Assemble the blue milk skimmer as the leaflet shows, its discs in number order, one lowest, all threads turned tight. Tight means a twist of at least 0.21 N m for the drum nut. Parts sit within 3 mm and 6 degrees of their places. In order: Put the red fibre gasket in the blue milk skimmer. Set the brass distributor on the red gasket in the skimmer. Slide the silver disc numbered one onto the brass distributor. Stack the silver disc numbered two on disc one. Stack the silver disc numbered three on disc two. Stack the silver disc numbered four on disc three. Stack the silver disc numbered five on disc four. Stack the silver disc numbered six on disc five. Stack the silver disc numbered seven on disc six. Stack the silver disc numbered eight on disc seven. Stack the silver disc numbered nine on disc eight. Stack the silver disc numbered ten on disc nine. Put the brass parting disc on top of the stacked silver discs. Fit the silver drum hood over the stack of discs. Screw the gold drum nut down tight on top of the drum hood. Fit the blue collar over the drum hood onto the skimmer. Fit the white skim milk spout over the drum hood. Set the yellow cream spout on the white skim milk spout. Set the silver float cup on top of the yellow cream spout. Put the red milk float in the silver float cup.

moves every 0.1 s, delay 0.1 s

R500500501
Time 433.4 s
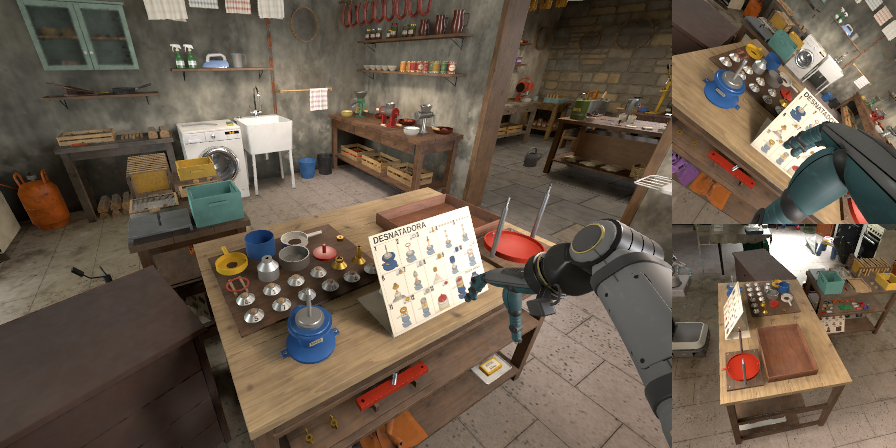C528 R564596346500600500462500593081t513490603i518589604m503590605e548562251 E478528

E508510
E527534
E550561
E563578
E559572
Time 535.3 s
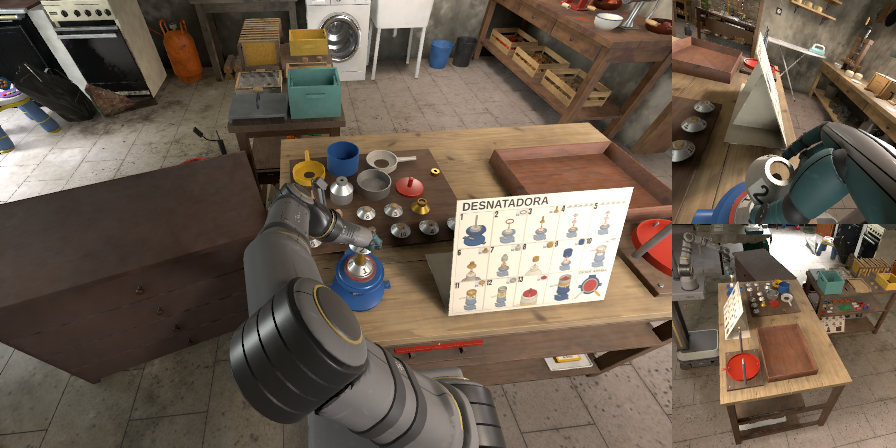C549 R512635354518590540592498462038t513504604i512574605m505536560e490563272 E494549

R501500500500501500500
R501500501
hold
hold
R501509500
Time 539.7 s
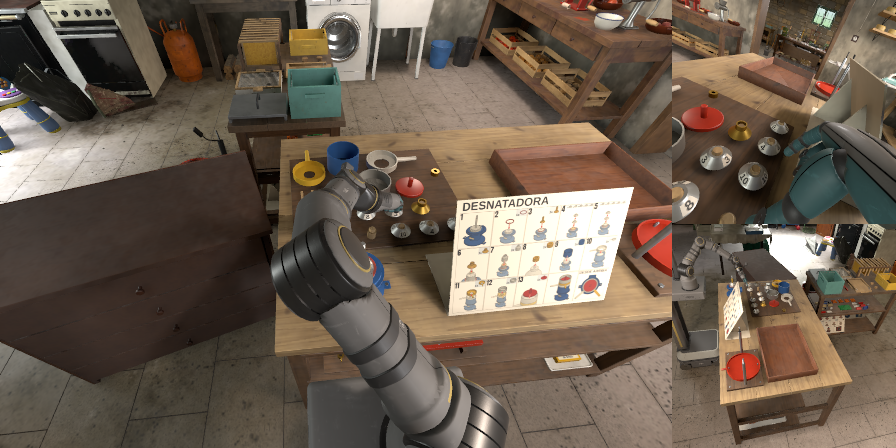C549 R530646391499590543600498508050t512497604i512581605m505536562e495570296 E494549

R530531560501477501500
R528534556501478501500
R526540550501480500500
R520542539501485500500
R513541525501490501500
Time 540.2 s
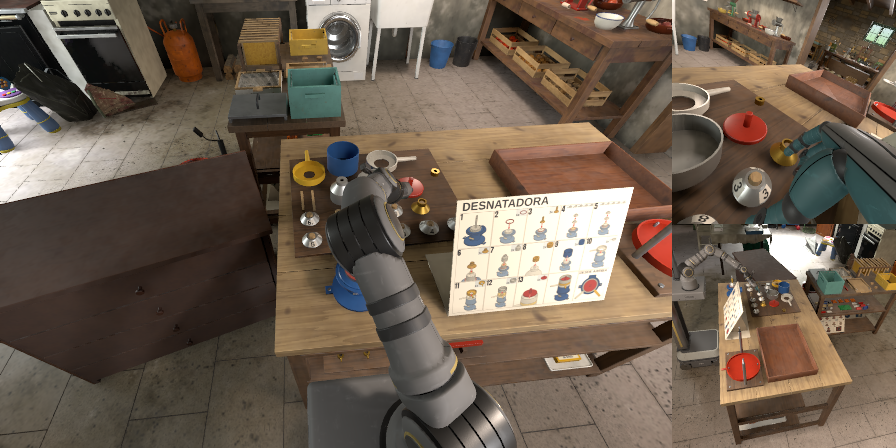C549 R541659414486591540593498538050t512497604i512581605m505536562e509581316 E494549

R507532513
R503520505
hold
hold
hold
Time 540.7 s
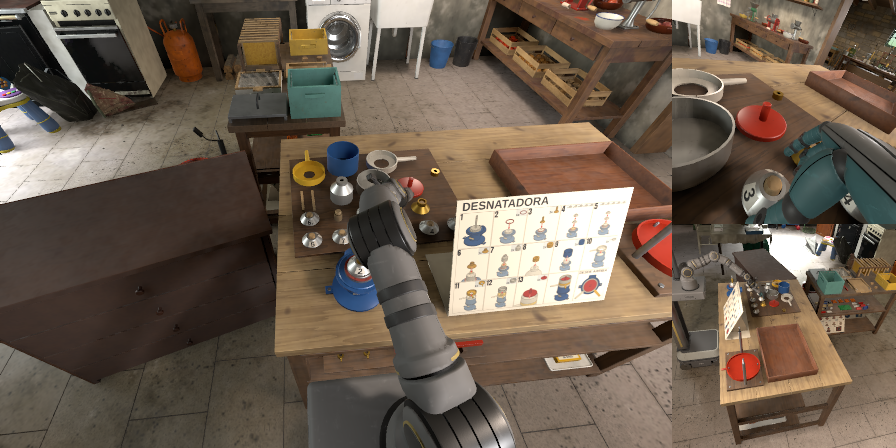C549 R544671420482590539589498545050t512497604i512581605m505536562e515590322 E494549

hold
R501508500
R501516500
R501521500
R501519499
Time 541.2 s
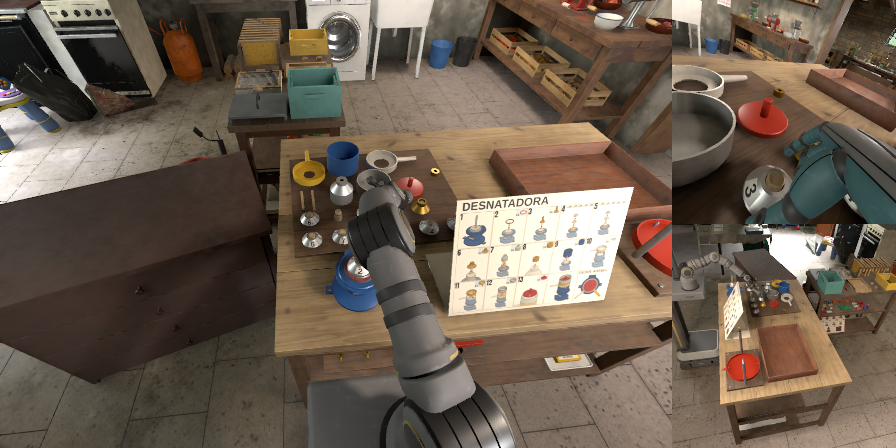C549 R544674420482590539589498546050t512497604i512581605m505536562e515591323 E494549

R500512500
hold
R500502500
hold
hold
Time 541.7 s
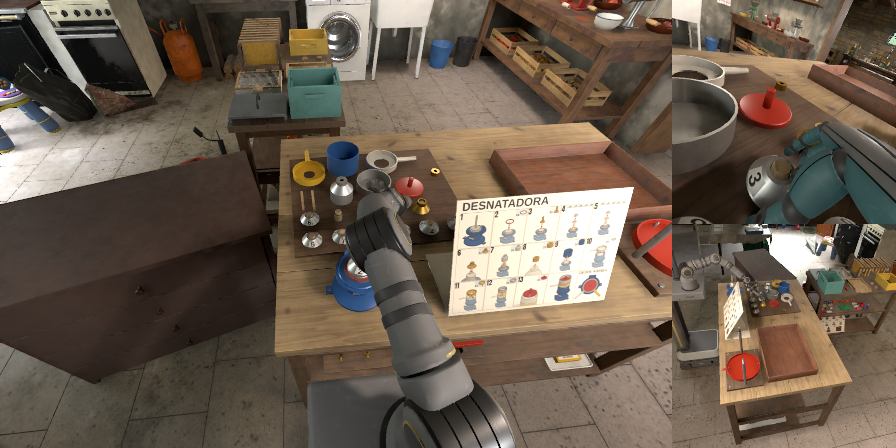C549 R544678420482590539589498546050t512497604i512581605m505536562e514595324 E494549

hold
Rt500506500i500494500
hold
Ri500495500
Rt500505500i500496500
Rt500502500
hold
Rt500502500i500497500
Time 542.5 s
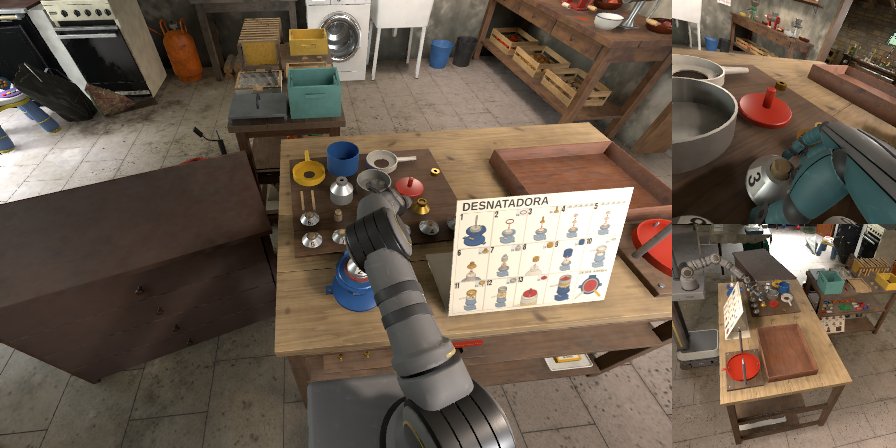C549 R544678420482590539589498546039t512504604i512574605m505536562e514595324 E494549

Rm500500499
R501498500m500500498
R501495500
R501494500
hold
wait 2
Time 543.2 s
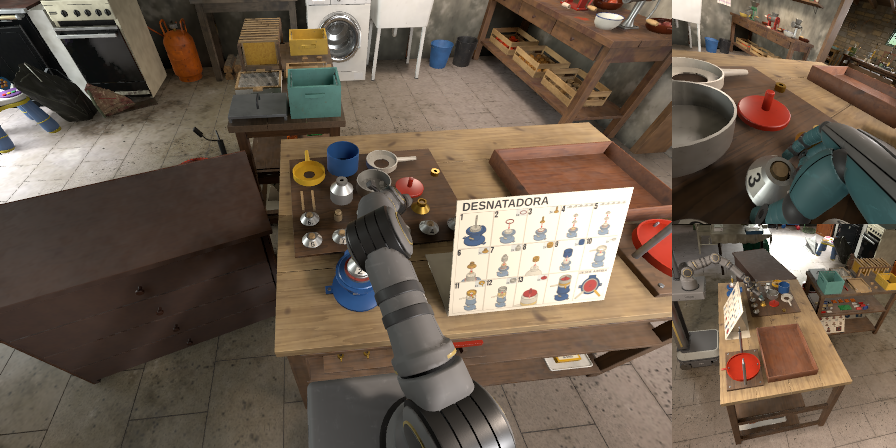C549 R544677420482590539589498546039t512504604i512574605m505536560e514594323 E494549

hold
R500487500
R500475499
R498460495500501500500
R495453489500504500500
R489451476500509500500
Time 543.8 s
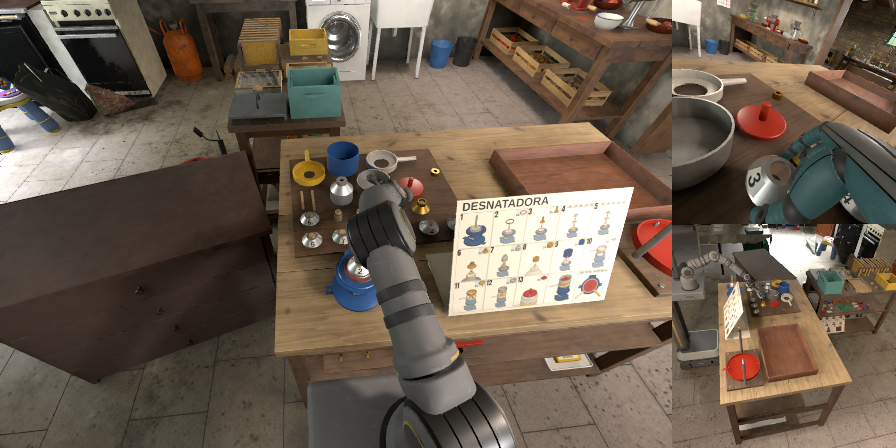C549 R544669420482590540589498545039t512504604i512574605m505536560e514590322 E494549

R482454464500514500500e471463466
R477459453500517500500
R475462448500519500500
R475464446500520500500
R474465445499521499500
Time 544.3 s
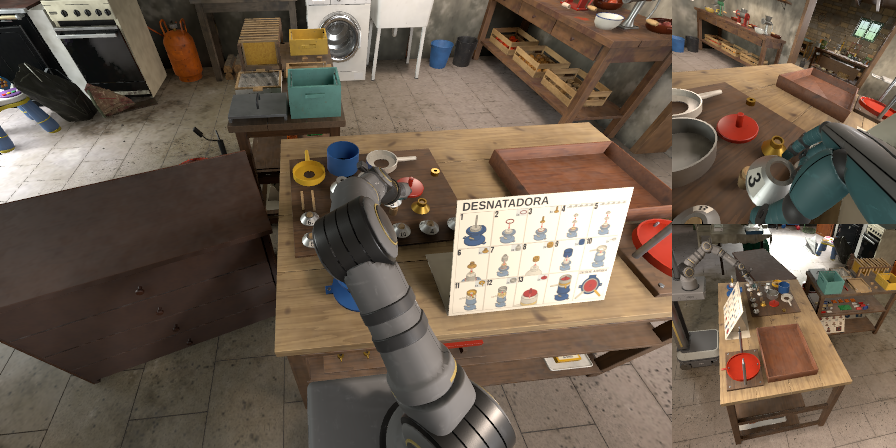C549 R536651404490590543596498527039t512504604i512574605m505536560e504575309 E494549

R474465445499521499500
R474465445499521499500
R474466444499522500500
R473468443499522500500
R472474442499523500500
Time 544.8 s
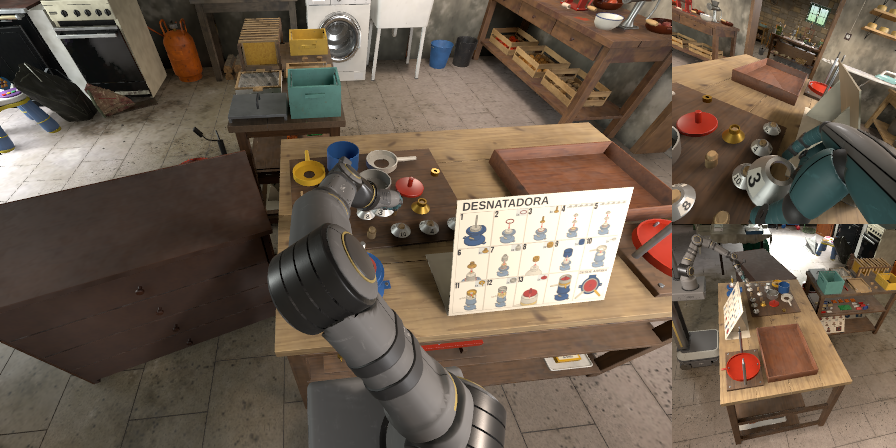C549 R526637382502590544600498498039t512504604i512574605m505536560e494566289 E494549

R471480441499523499500
R472490441499523499500
R473500445499522499500
R480510457500517500500
R487517472499511500500
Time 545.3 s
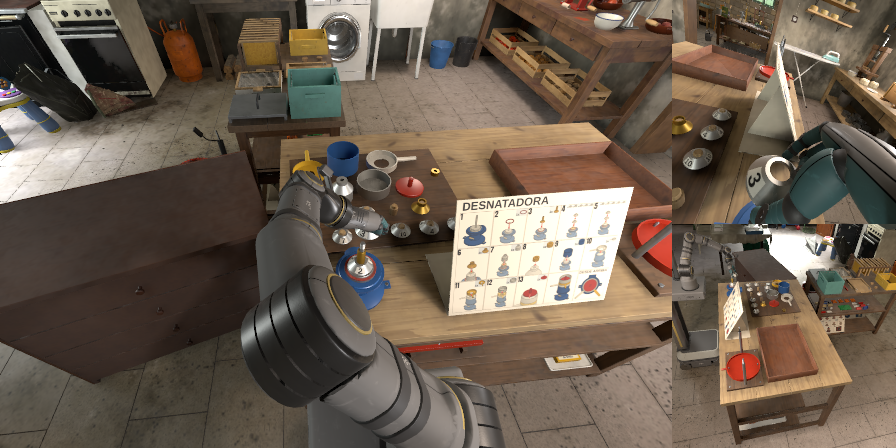C549 R515631359516590541595498468039t512504604i512574605m505536560e492562274 E494549

R494515486499506500500
hold
hold
hold
hold
R501509500
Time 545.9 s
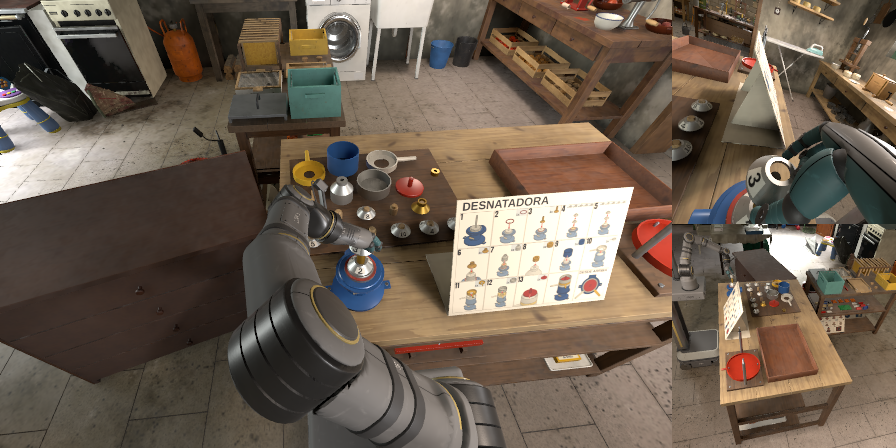C549 R512636353519590539592498461039t512504604i512574605m505536560e490564272 E494549

R502518500
R502528500
R501532500
R501534501
R501534501
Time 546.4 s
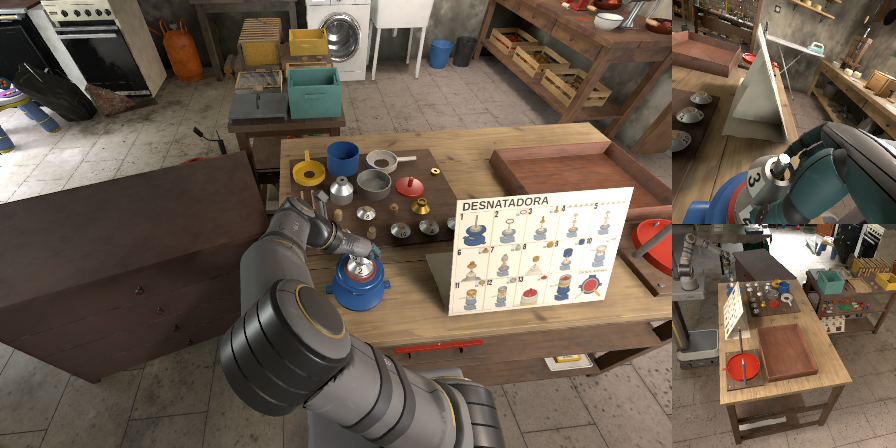C549 R512644353519590539592497461039t512504604i512574605m505536560e487567274 E494549

R501529500
R501522500
R501513500
hold
R501502500
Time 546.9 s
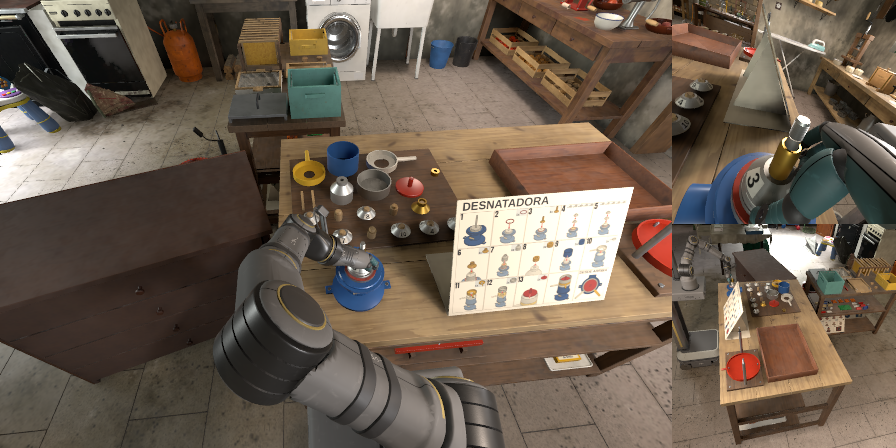C549 R513654353519590539592497461039t512504604i512573605m505536560e483572277 E494549

hold
hold
hold
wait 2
Rt500501500i500499500
Rt500499500i500501500
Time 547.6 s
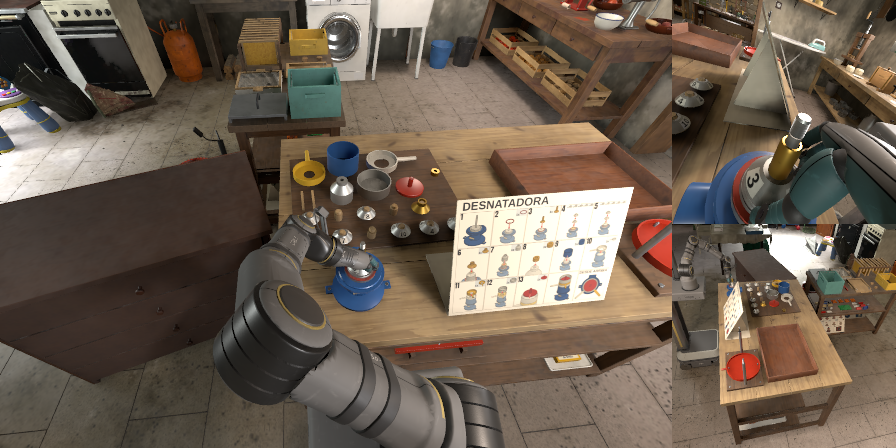C549 R512655353519590539592498461039t512504604i512573605m505536560e483572277 E494549

hold
Rt500498500i500502500
Rt500497500i500503500
Rt500495500i500507500
Rt500495500i500507500m500500501
Ri500504500m500500502
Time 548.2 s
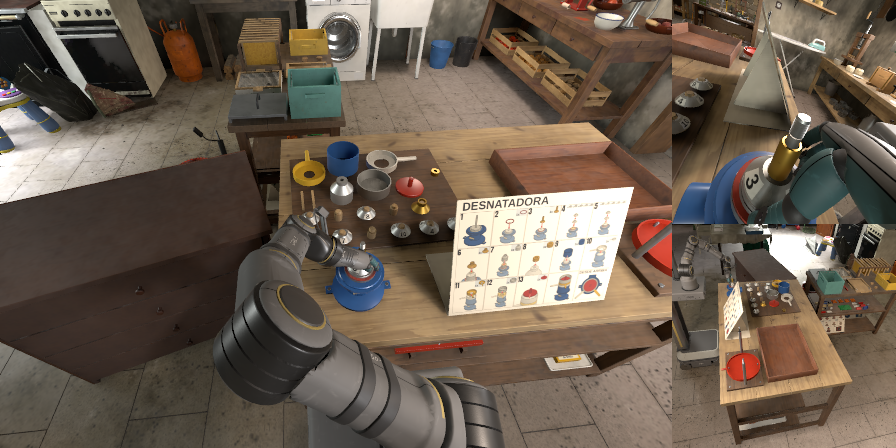C549 R513655353519590539592498461046t512499604i512579605m505536560e483572277 E494549

hold
R501499501
R501489501
R501477501
R501462500
R501452500
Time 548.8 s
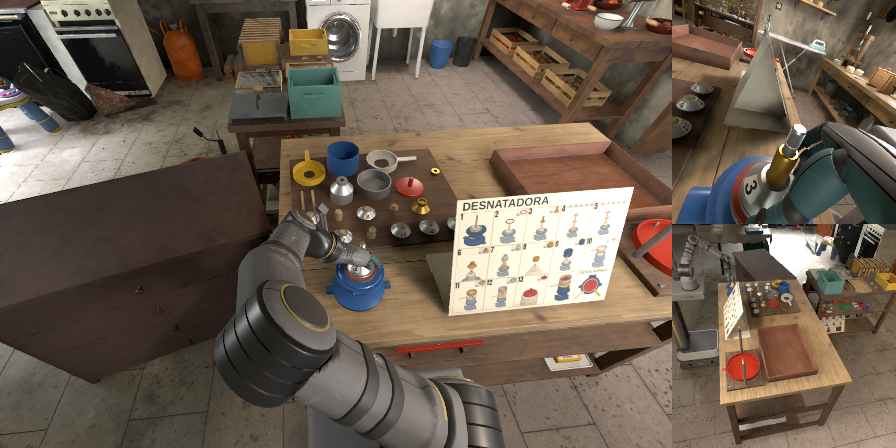C549 R512651353519590539592498461050t512497604i512582605m505536562e484571276 E494549

R502446502
R505446506
R514459520
R524475535
R532493548
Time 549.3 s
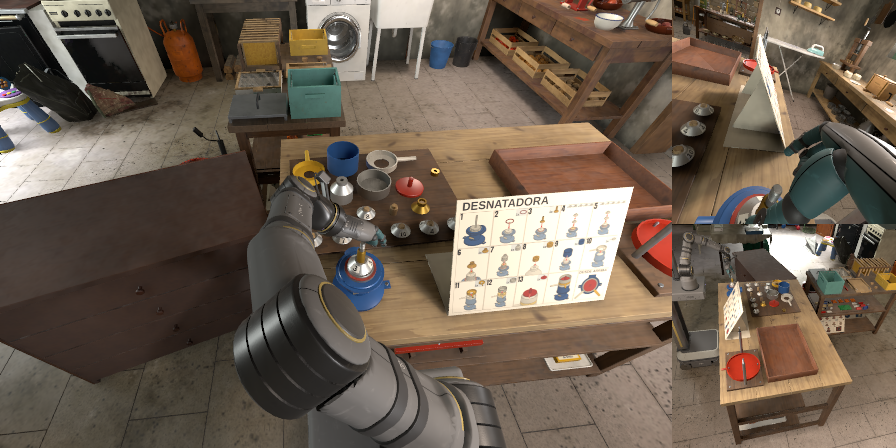C549 R514631356518590539592498461050t512497604i512582605m505536562e491563273 E494549

R537505554
R539514555
R541518555
R543520553
R544522552
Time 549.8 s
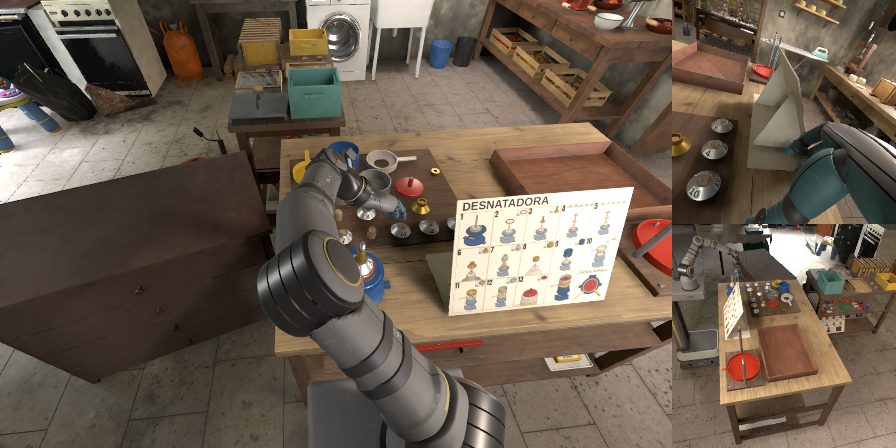C549 R529634377519590538592497461050t512497604i512582605m505536562e491570290 E494549

R546524549
R547527546
R549530540
R551534533
R552539524
